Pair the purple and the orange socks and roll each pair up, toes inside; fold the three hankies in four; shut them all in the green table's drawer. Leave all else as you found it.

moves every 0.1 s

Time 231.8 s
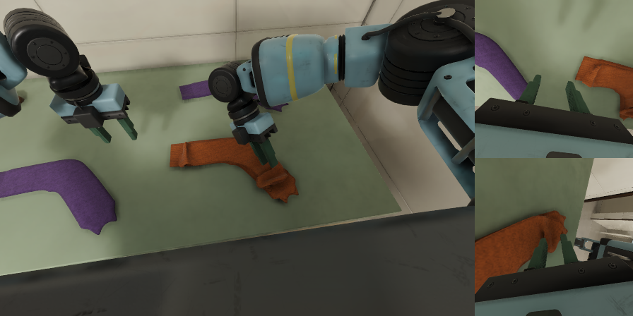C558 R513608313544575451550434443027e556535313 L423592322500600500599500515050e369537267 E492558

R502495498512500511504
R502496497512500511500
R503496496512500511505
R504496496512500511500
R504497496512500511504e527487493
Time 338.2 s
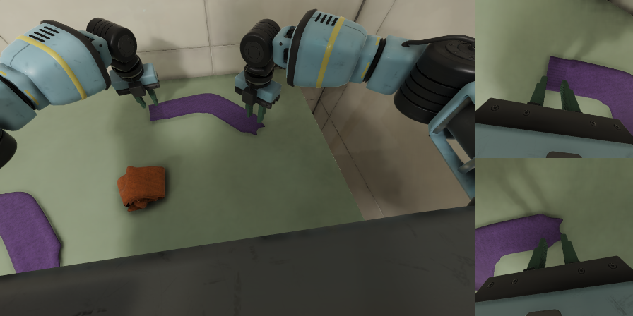C558 R506611355500600500579500439027e569545312 L421610370495598517595500530027e399548288 E492558

R500519500 L498517504
R500517500e498505500 L499516503
R500513501 L499513502
R500508500 L500508501
hold
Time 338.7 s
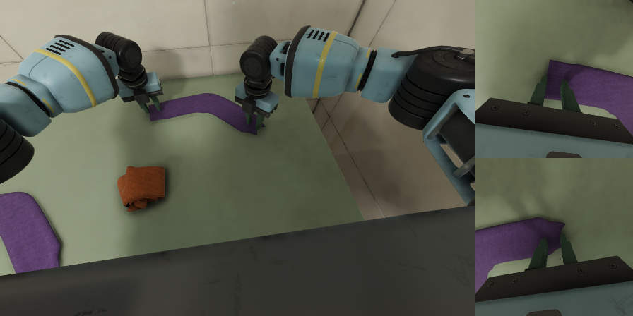C558 R506618355501600500579500439025e568548312 L421617371495598517595500530027e402552289 E492558

hold
hold
L500501500
R500502500 L500502500
R500503500 L500503500
R500503500 L499503501
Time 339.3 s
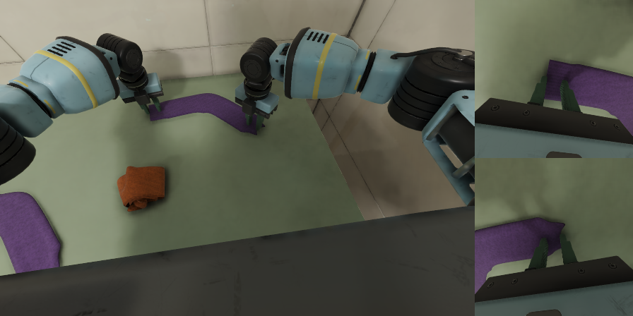C558 R506619355500600500579500439025e568549312 L421618371495598517595500530027e402553289 E492558

R500503500 L500503501
R500503500 L500503501
R500503500 L500503500500500500497
R500502500 L500503500500500500496
R500503500 L499504501500500500509
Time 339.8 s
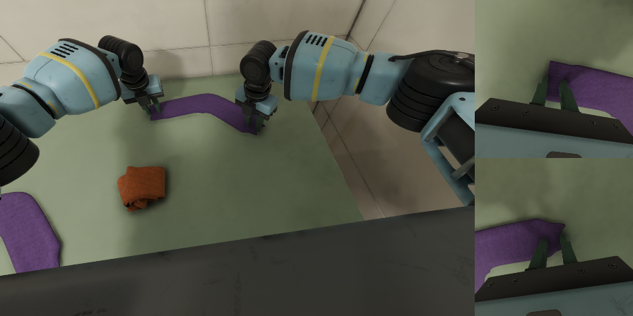C558 R506620355501600501579500439025e568549312 L421619372495598517595500530023e403553289 E492558

R500503501
R500503501499500500496 L500503500500500500497
R500504501 L500503500
hold
R500503500500500500500
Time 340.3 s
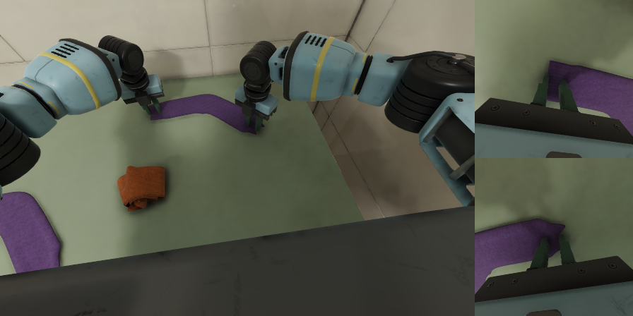C558 R506621355500600500579500439021e567550312 L421619372495598517595500530021e403553290 E492558

L500504501
hold
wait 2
R500504500 L500503500
hold
hold
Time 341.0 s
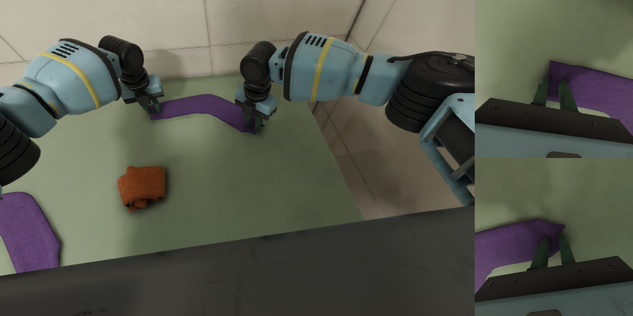C558 R506621355500600500579500439021e567550312 L421619372495598517595500530021e403553289 E492558

R500503500 L500504501
hold
hold
L500503500
R500504500
L500504500
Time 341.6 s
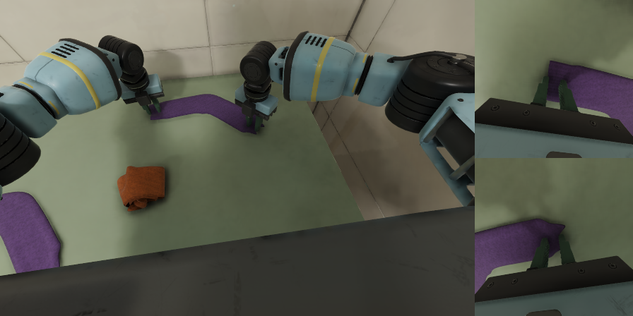C558 R506621355500600500579500439021e567550312 L421619372495598517595500530021e403553290 E492558

hold
R500503500
hold
hold
R500504500
hold
hold
R500503500
hold
hold
R500504500
hold
hold
hold
R500503500
hold
hold
R500504500
hold
hold
hold
hold
R500503500
hold
R500504500
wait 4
R500503500
hold
R500504500
hold
R500504501500500500495 L500504501499500500494
R499503501 L501504501
R499504501499501500494 L503504501500500500493
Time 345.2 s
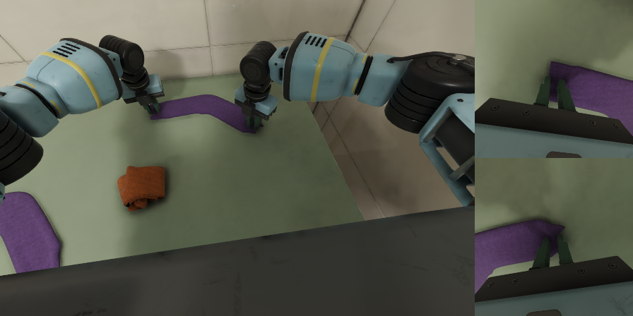C558 R505621355500600501579501439016e567550312 L421619372495598516595500530015e404553290 E492558

R498504502 L504504501
R498503502499500499497 L503504501500500500497
R498504502 L503504501
R498504501500500500495 L503504501500500500495
R499504501
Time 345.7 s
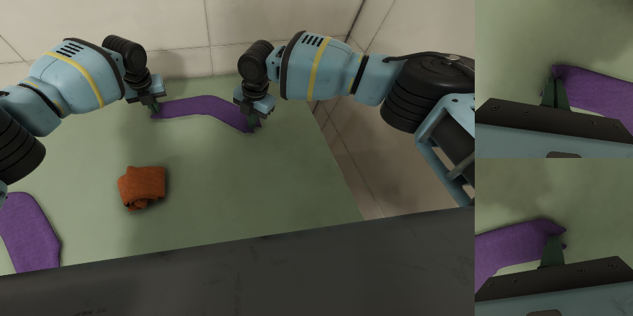C558 R504621356500600500579500439000e566550312 L422619373494598517595500530003e405553290 E492558

hold
hold
R500503500
hold
L501503500
R500504501
hold
R500504500 L500504500
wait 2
R500497500
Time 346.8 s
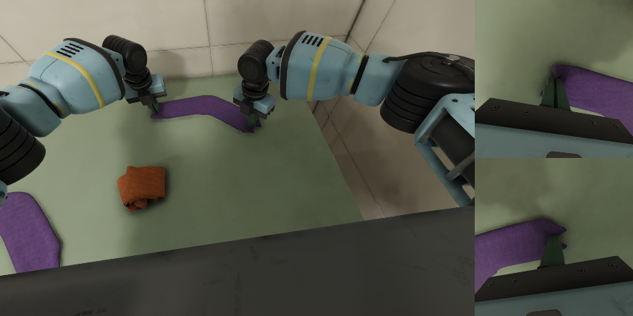C558 R504621356500600500579500439000e565550312 L423619373494598517595500530003e405553290 E492558

R500494500
R500493500
R500493500500500500517
R499494501
R499496501500500500534
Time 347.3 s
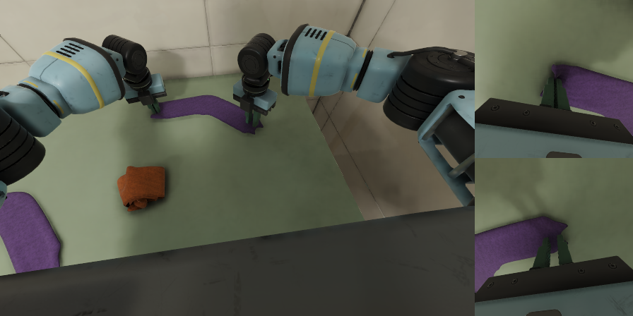C558 R504617356500600500579500439022e566549312 L423619372494598517595500530003e405553290 E492558

R499498501
R499499501
hold
hold
hold
R499503502
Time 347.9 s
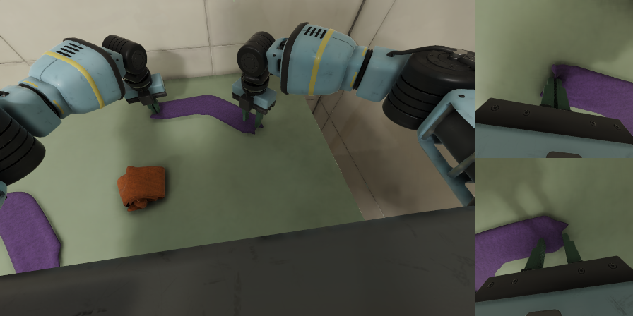C558 R504616356500600500579500439034e566548312 L423619372494598517595500530003e405553290 E492558

R498505503
R497507503
R497506503
hold
hold
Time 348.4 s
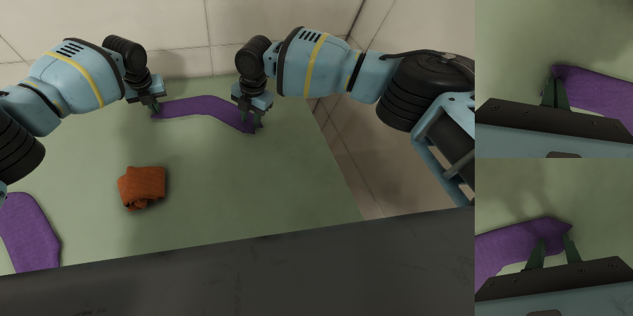C558 R503619357500600500579500439034e563550312 L423619372494598517595500530003e405553290 E492558

R500501500
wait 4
R500502501
R500503501
R499504500
R499504500
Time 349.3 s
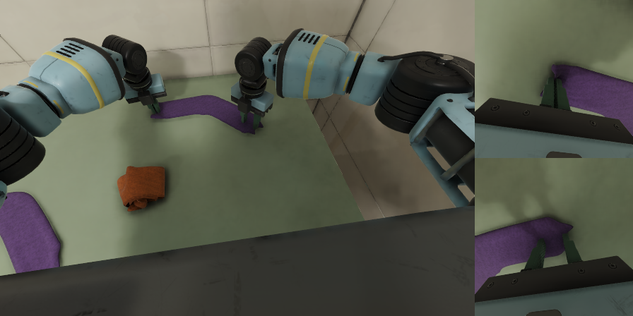C558 R503620357500600500579500439034e563550312 L423619372494598517595500530003e405553290 E492558

R500503500
R500503500
R500504500
R500504500500500500494
R500504501
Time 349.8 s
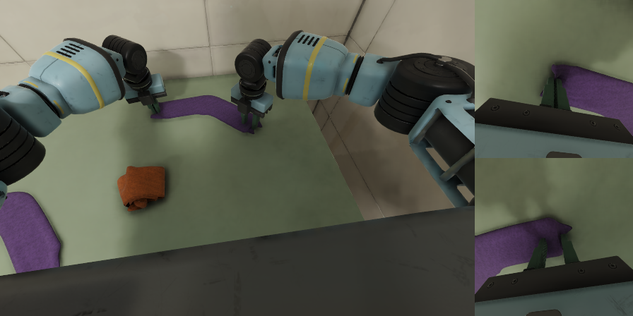C558 R503621357500600501579501439028e563551312 L423619373494598517595500530003e405553290 E492558

hold
hold
R500503500499500499494
R499503501
R499504501500500500495
R498504502500500500500
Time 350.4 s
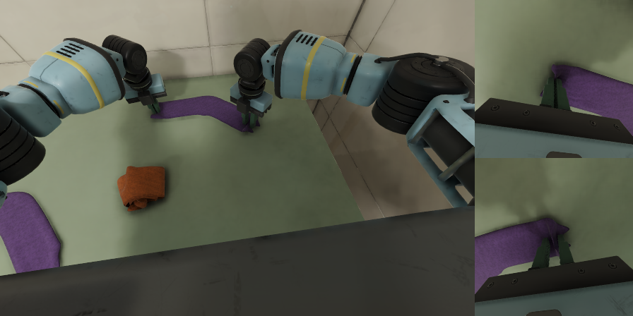C558 R502621358500600501579501439017e563551312 L423619373494598517595500530003e405553290 E492558

R498503502499500500494
R498503502
R498503502500500499497
hold
R499504502500500500495
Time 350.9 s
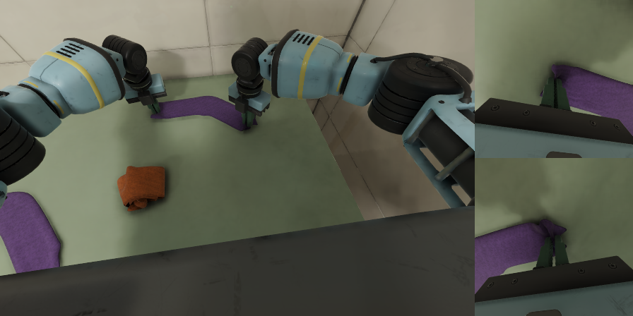C558 R501621359500600500579500439007e561551312 L423619373494598517595500530003e405553290 E492558

R499503502
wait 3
R500504500
hold
R500503500
hold
hold
R499492499 L501493500499501499500
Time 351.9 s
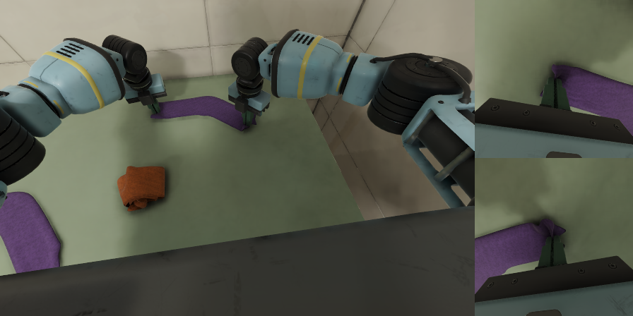C558 R501621359500600500579500439002e560551312 L423619373494598517595500530003e405553290 E492558

R498481498 L501482499498501499500
R498473498 L501474497498501499500
R500472496 L502473495498501499500
R500473496 L502473495
R501474495 L503474494498501500500
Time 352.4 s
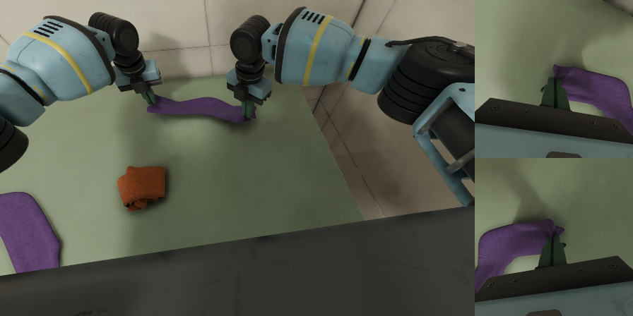C558 R500608357500600500579500439002e563545313 L424606371496599514596499528003e402548290 E492558

R502473493e506483501 L503475493497501500500
R502473491 L504475491497501499500
R504474488 L505475489497501499500
R505474485500501499500 L506474487497501499500e493485498
R506474481 L507475485497501499500e492485497
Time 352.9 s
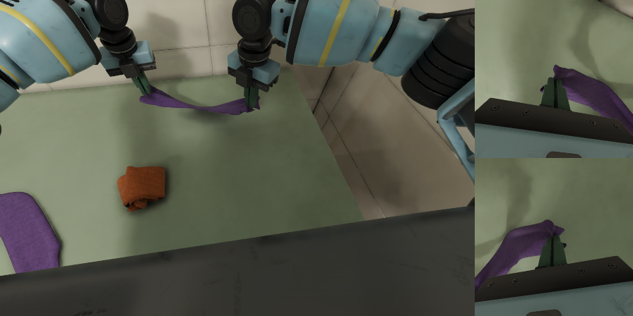C558 R502595352500600500579500439002e568537312 L426594366498599510596500527003e399541289 E492558

R506474478 L507475484497501499500
R508474475 L508475482497501499500
R509474473499501500500 L509475480497500500500
R510475471 L510475478497500500500
R509476471 L510476478497501499500
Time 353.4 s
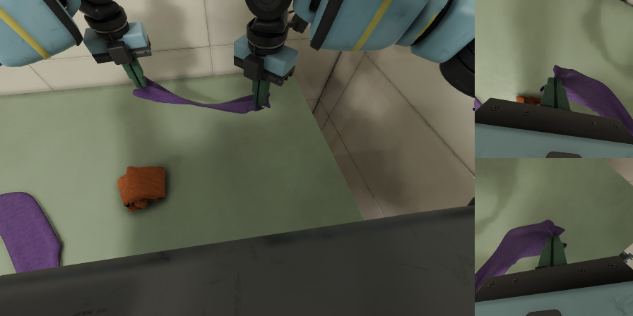C558 R506579338500600500578500438002e577531310 L431579355499600505597500525003e394535286 E492558

R506485481 L506486486
hold
L500500501
hold
hold
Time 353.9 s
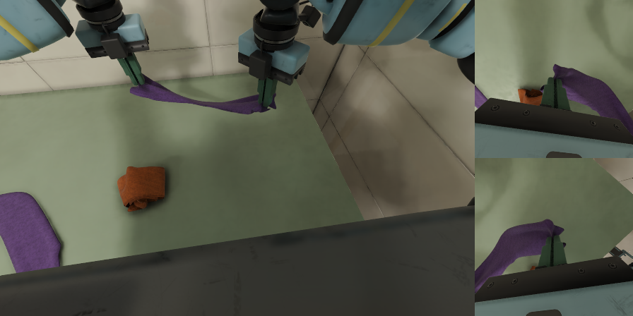C558 R507575333500600499578499438002e579529309 L432575352500600503597500525003e393534286 E492558

hold
L500501500
B500502500
B499504500
B499506500
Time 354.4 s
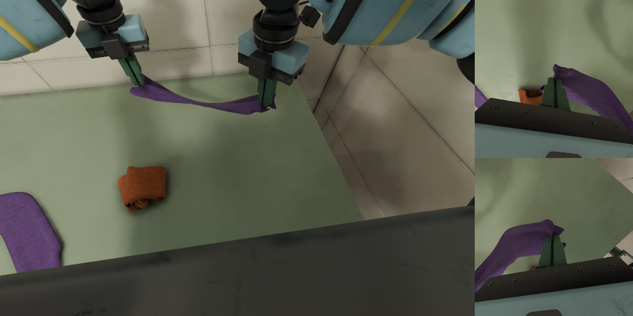C558 R507575333500600499578500438002e579529309 L432575352500600503597500525003e393534286 E492558

B499509500
B498511500
B498514500
B497516500
B497518500
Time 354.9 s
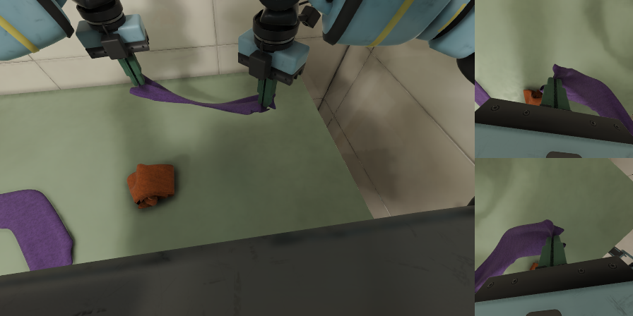C558 R507575333500600499578500438002e579529309 L432575352500600503597500525003e393534286 E492558

B497520500
B497523500
L499500500 B496524500
B496526500
B495528500
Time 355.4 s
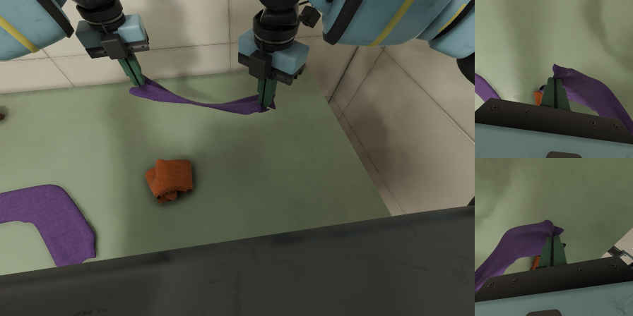C558 R507575333500600499578500438002e579529309 L432575352500600503597500525003e393534286 E492558

B495530500
B495531500
B495533500
B495534500
B495536500
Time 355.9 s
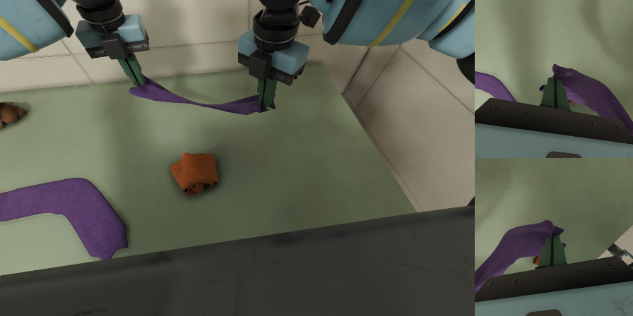C558 R507575333500600499578500438002e579529309 L432575352500600503597500525003e393534286 E492558

B494537500
B494538500
B494538500
B494539500
B493540500
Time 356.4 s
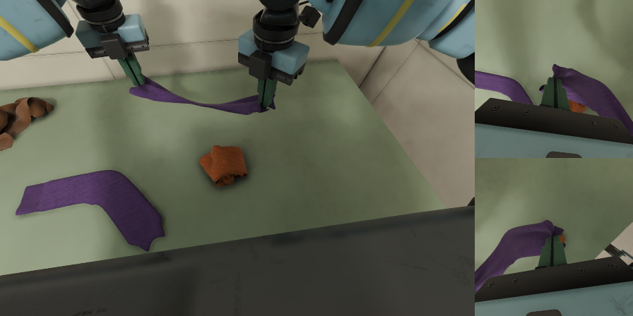C558 R507575333500600499578500438002e579529309 L432575352500600503597500525003e393534286 E492558

B493540500
B494540500
B494541500
B494541499
B494541499
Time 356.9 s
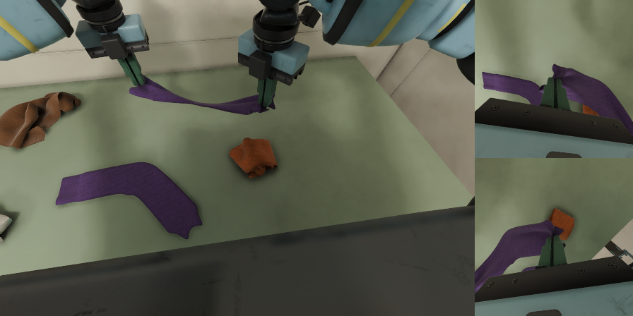C558 R507575333500600499578500438002e579529309 L432575352500600503597500525003e393534286 E492558

B494540500
B493540501
B493539500
B494539500
B494538500
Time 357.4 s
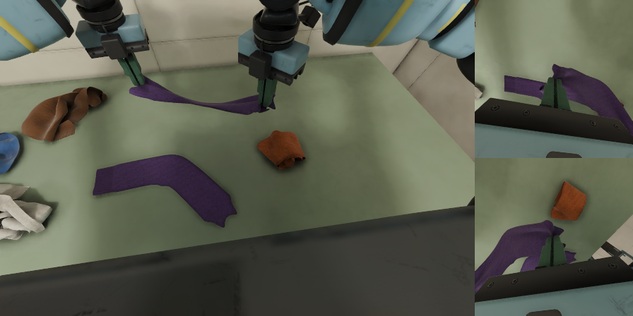C558 R507575333500600499578500438002e579529310 L432575352500600503597500525003e393534286 E492558

R500500500 B494537500
B494536500
B495534500
B495533500
B495531500
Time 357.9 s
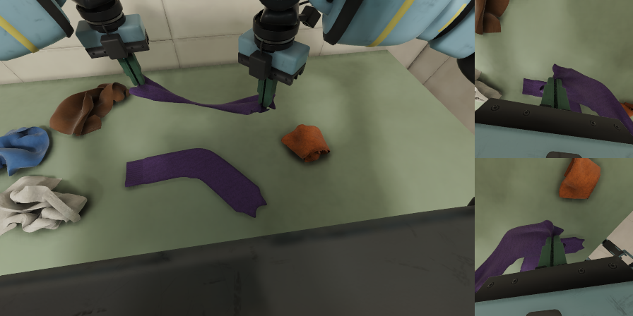C558 R507575333500600499578500438002e580529309 L432575352500600503597499525003e393534286 E492558

B495529500
B496527500
B496526500
B496524500
B497523500
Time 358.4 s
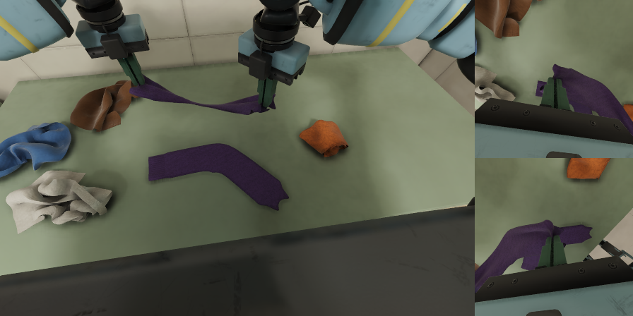C558 R507575333500600499578499438002e580529309 L432575352500600503597499525003e393534286 E492558

B497521500
B497518500
B497515500
B498513500
B498511500
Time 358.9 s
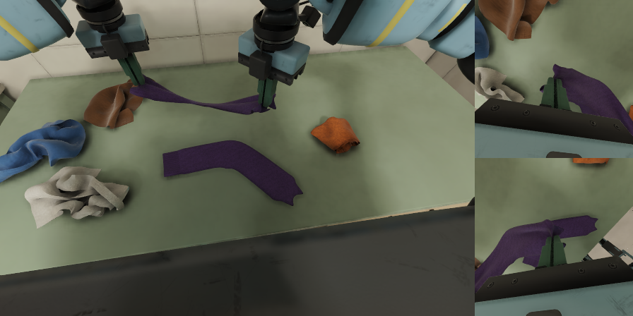C558 R507575333500600499578499438002e579529309 L432575352500600503597499525003e392534286 E492558

B499509500
B499506500
B500504500
hold
hold
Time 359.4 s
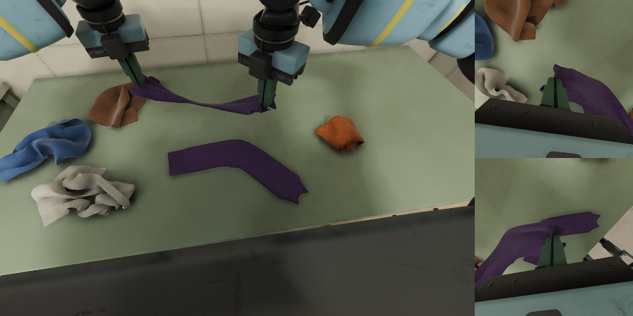C558 R507575333500600499578500438002e579529309 L432575352500600503597499525003e393534286 E492558

hold
hold
hold
R502501499 L502501499
R516504493500501500500 L515503494
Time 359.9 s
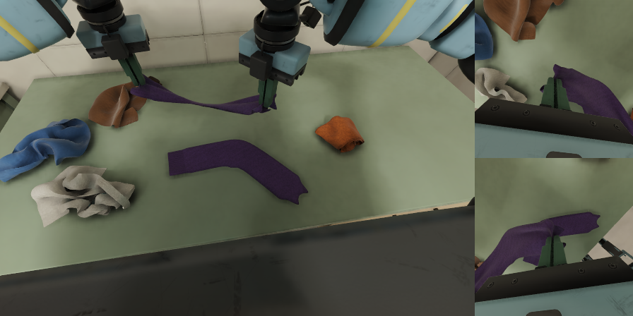C558 R508576333500600499578500438002e580530309 L433576352500600503597499525003e393534286 E492558

R531508487 L529506488499500500500
R536510484500502500500 L534509486
R534512484500502500500 L532510485498500500500
R528513485500502500500 L526512486
R522513486 L521512487
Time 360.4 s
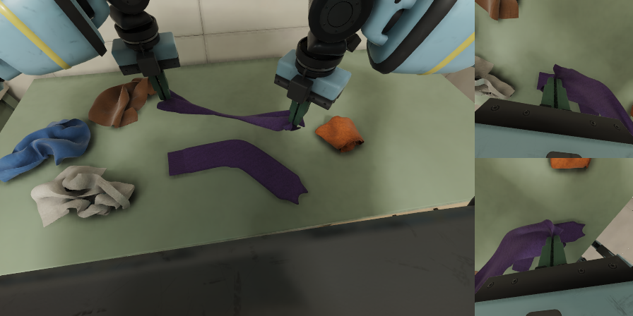C558 R524581325500600500576500435002e597534303 L448580345499600501597500525003e397537288 E492558

R516514486500502500500 L516513487499500499500
R512515486 L511514486
R506516487e508504495 L505516487499500500500e496505498
R501517489 L501517488
R498519490 L498518489
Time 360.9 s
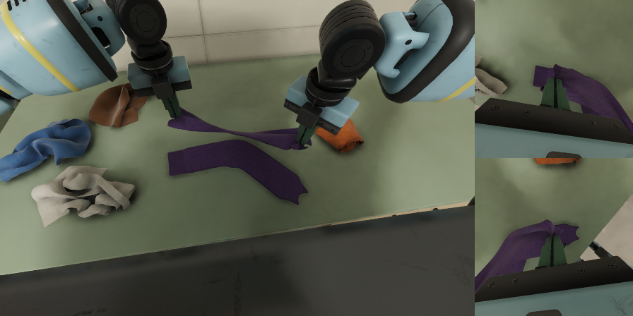C558 R529590318500600500575500434002e603537299 L453589337500600500597500525003e396541287 E492558

R496521489 L496520489
R495519490500501500500 L495520490
R496519489 L495520489
R497519488 L495519488
R497519486 L496519486
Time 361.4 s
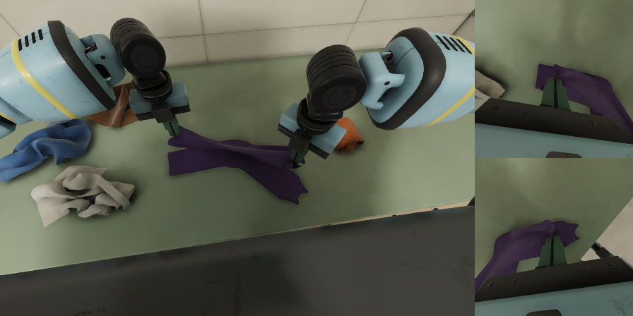C558 R527601311500600500574500433002e603543299 L451600331500600500597500525003e391547284 E492558

R497518486 L495518486
R497517486 L495517486
R498516487 L495515488
R499515488e499505500 L495515489
R500512490 L495513491
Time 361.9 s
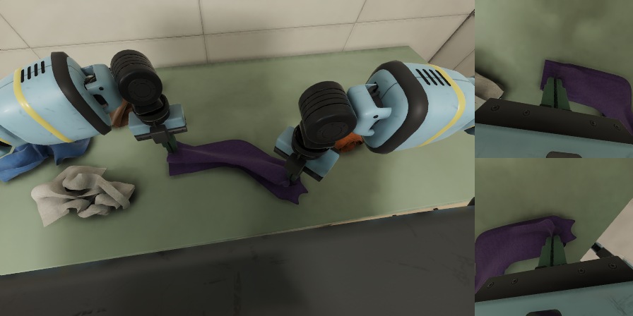C558 R526610304500600500574500433002e602547299 L448608325500600500597500525003e386552280 E492558

R500510492 L496511493
R500509493 L497509494e496501497
R500509494 L497508495
R500508496 L498507496
R500507497 L499508497
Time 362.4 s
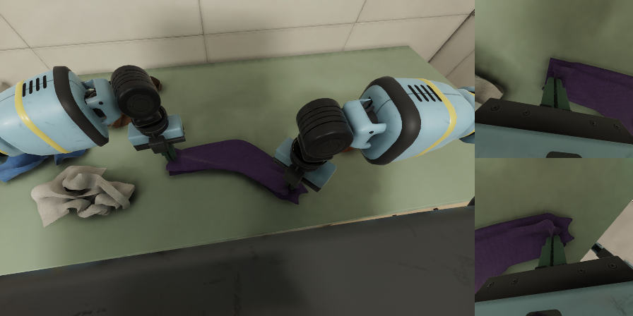C558 R526614301500600500574500433002e602550299 L446613322500600500597500525003e383554278 E492558

R499507499 L500507499
R498507500 L500506500
R498506501 L501506501
R498505502 L503506501
R498505503 L504506501
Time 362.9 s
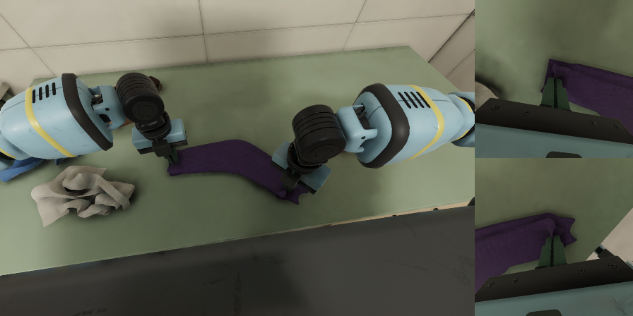C558 R525617301500600500574500433002e601552299 L447617322500600500597500525003e384556278 E492558

R497505503 L505505501
R498503502
hold
hold
R499501501 L502501501
R498502503 L504502502
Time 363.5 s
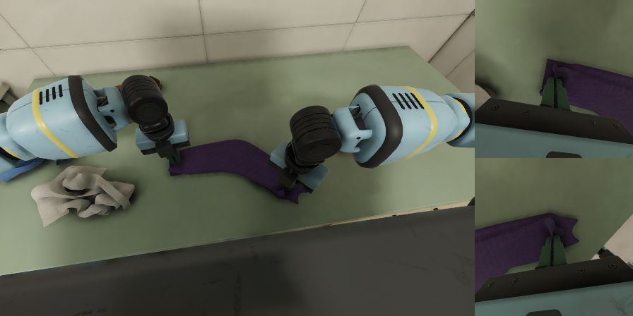C558 R524619302500600500574500433002e600553299 L448618322500600500597500525003e385557279 E492558

R498503504 L504502502
R498502503 L504502502
hold
R499501501
hold
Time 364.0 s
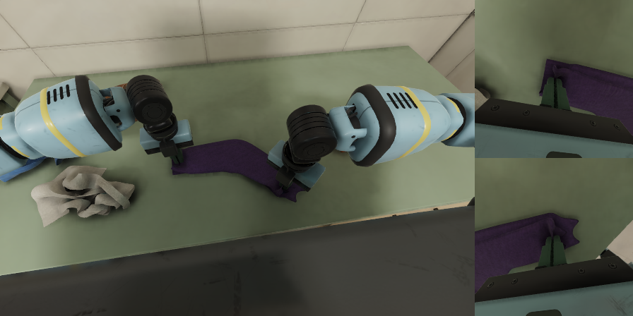C558 R523619304500600500574500433002e599553300 L450618323500600500597500525003e387557280 E492558

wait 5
L500501500
hold
hold
R500501500500500500510 L500501500500500500510
R501501500500500500506 L500501500500500500505
hold
L500500500500500500497
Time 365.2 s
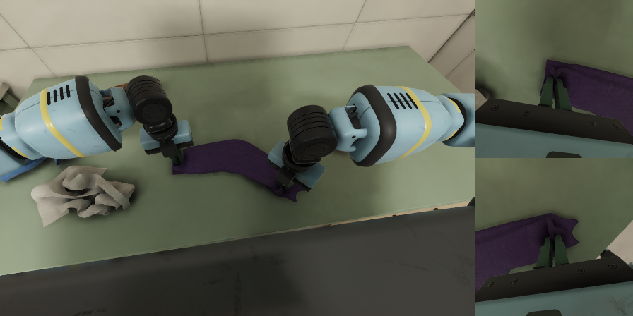C558 R524619303500600500575500433007e599553300 L450618323500600500597500525004e387557280 E492558

hold
L500501500500500500504
hold
hold
L500501500
hold
hold
hold
L500502500
hold
L500501500
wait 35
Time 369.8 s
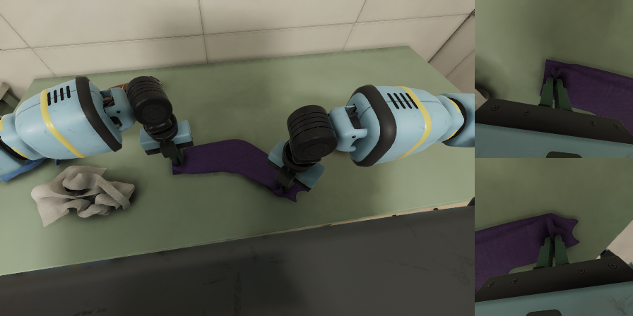C558 R524619303500600500574500433007e599553300 L450619323500600500597500525006e387558280 E492558

R500501500500500500506 L500501500500500500505
R501501499 L499501500
R502501498500500500509 L498501500500500500505
R502500498 L498501500
R502500498500500500506 L497501500500500500505
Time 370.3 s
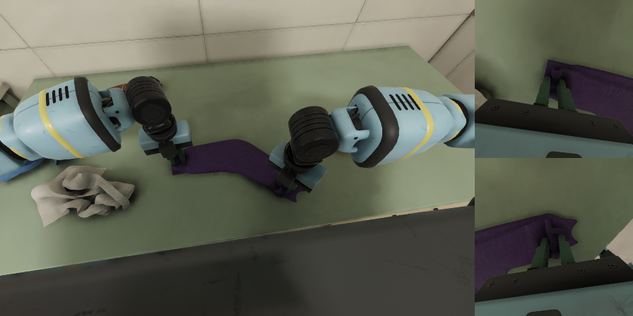C558 R524619303500600500574500433020e600553299 L449619323500600500597500525016e386558280 E492558

R503501498 L497501499
R503501497500500500507 L497501499500500500505
R504500497 L496501499
R504500497500500500506 L496501499500500500505
R504501497 L496501499
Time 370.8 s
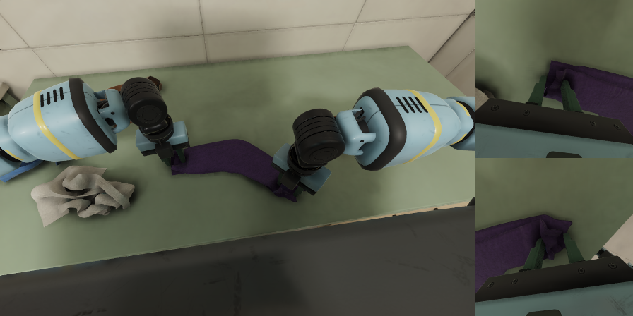C558 R526619301500600500574500433039e602553298 L448619322500600500597500524031e385558278 E492558

R503501497 L497501500
L498501500
hold
hold
hold
R500496500 L500494500
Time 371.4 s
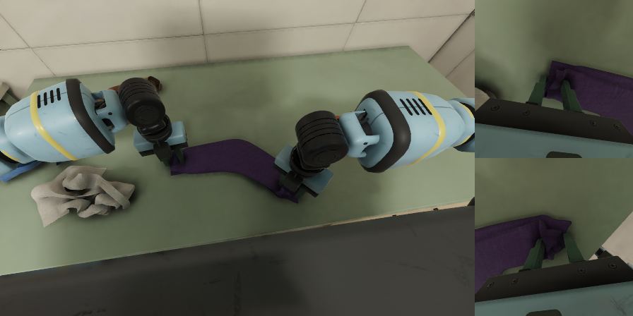C558 R527620300500600500574500433039e603553298 L447619322500600500597500524031e384558278 E492558

R500492500 L500487500499500500503
R500491500 L500482500
R500492500 L499481500500500500504
R500493500 L497479500
R501494500 L493478498500500500504
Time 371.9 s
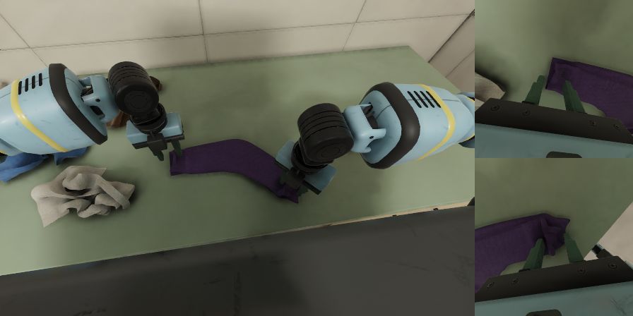C558 R527615300500600500574500433039e603551298 L446610322500600500597500525038e383554278 E492558

R501494499 L487477497
R501495498 L481475496500500500503
R502496498 L476473495e482482488
R502496498 L474473495e481483486
L483483496
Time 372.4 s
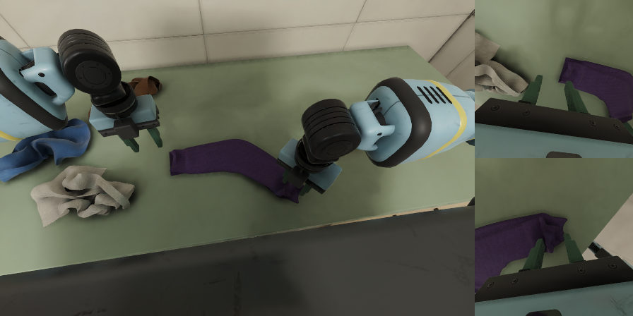C558 R528613300500600500574500433039e604550297 L436596320501600500597499525045e375546273 E492558

hold
hold
hold
hold
R501504501501500501497
